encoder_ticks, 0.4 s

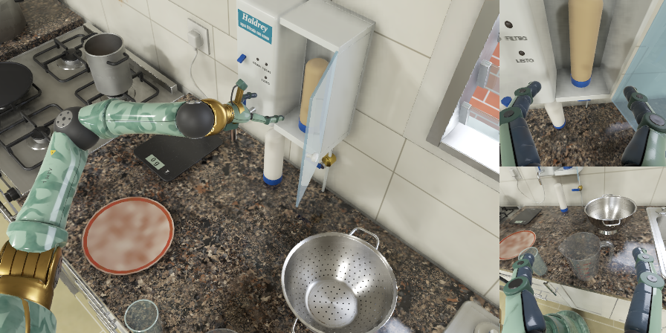R joints 29 55 4 143 97 -63 95, 303 -99 292, 43 85 -31, 88 -47 -7, 83, tips 0 -50 96, 0 49 97. L joints -14 107 35 97 -130 63 -28, 452 471 386, 75 56 -34, 60 -80 0, 73, tips 0 42 96, 0 -42 97. Torso joints 437. Camera 411 -214 1010, 1 65 -76, 100 -1 0
2383,2672,2093,3681,3149,1331,3126,83,0,-50,96,0,49,97,1889,3269,2442,3157,572,2764,1731,73,0,42,96,0,-42,97,437

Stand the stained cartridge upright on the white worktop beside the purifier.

2383,2672,2093,3680,3149,1331,3125,83,0,-49,96,0,49,97,1777,3332,2433,3030,578,2645,1767,49,0,27,96,0,-22,96,437
